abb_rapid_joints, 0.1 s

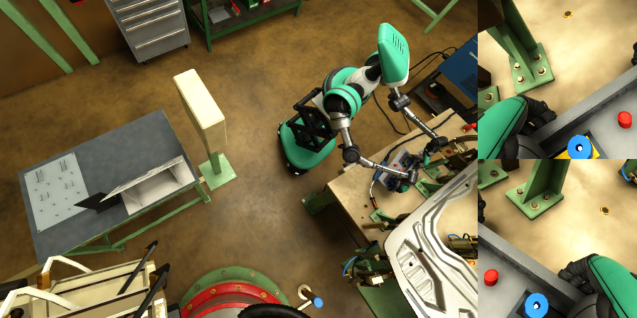R joints 62 15 -37 62 46 -81 20, 628 -98 92, -39 20 -90, 92 17 -36, 54, tips 15 12 124, 21 88 127, 4 73 125, -13 76 121, -28 83 109. L joints 57 11 -31 67 34 -86 28, 618 81 94, -38 -22 -90, -93 5 38, 52, tips 15 -10 124, 21 -82 125, 4 -72 125, -12 -72 121, -28 -89 109. Torso joints 198. Base. Camera 195 -1096 1415, -25 24 -94, 67 74 2
T_ROB_R: MoveAbsJ [61.6,15.3,-37.4,61.6,46.3,-80.6,20.1], vmax, fine, tool0;
T_ROB_R: g_MoveTo 53.7;
T_ROB_R: Set_thumb [14.7,11.9,124.4];
T_ROB_R: Set_index [20.6,88.4,127.3];
T_ROB_R: Set_middle [3.6,73.0,125.4];
T_ROB_R: Set_ring [-12.7,75.9,121.4];
T_ROB_R: Set_little [-27.6,83.4,108.7];
T_ROB_L: MoveAbsJ [57.0,10.6,-30.7,66.6,34.4,-85.7,28.0], vmax, fine, tool0;
T_ROB_L: g_MoveTo 52.0;
T_ROB_L: Set_thumb [15.4,-9.8,124.0];
T_ROB_L: Set_index [20.6,-81.5,124.6];
T_ROB_L: Set_middle [4.0,-72.1,124.9];
T_ROB_L: Set_ring [-12.0,-72.0,120.8];
T_ROB_L: Set_little [-27.9,-88.7,109.4];
Set_torso [198.4];
Set_base [0.0,0.0,0.0];

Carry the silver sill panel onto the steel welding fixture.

T_ROB_R: MoveAbsJ [62.1,15.0,-37.1,58.6,45.6,-74.4,15.5], vmax, fine, tool0;
T_ROB_R: g_MoveTo 38.6;
T_ROB_R: Set_thumb [15.7,44.2,118.3];
T_ROB_R: Set_index [21.1,79.3,127.9];
T_ROB_R: Set_middle [4.4,54.4,119.6];
T_ROB_R: Set_ring [-12.7,78.9,121.3];
T_ROB_R: Set_little [-27.1,81.1,109.0];
T_ROB_L: MoveAbsJ [55.8,10.3,-31.4,67.6,30.8,-79.7,30.1], vmax, fine, tool0;
T_ROB_L: g_MoveTo 37.0;
T_ROB_L: Set_thumb [17.0,-45.3,116.9];
T_ROB_L: Set_index [19.8,-62.1,122.7];
T_ROB_L: Set_middle [4.4,-62.4,122.8];
T_ROB_L: Set_ring [-12.0,-68.0,120.8];
T_ROB_L: Set_little [-27.0,-89.2,109.8];
Set_base [-0.2,0.0,0.0];
